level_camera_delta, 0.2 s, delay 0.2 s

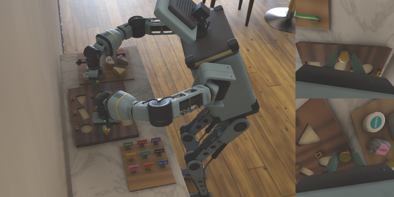R -276 1392 1620, 0 100 1, 3 -1 100, 42. L -186 1391 1255, 0 100 0, -100 0 -7, 42. Base. Camera 1441, 1 68 73, 100 -1 0

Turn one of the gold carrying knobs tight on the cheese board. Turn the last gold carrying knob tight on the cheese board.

R500500500500403500500 L500500500499404500500
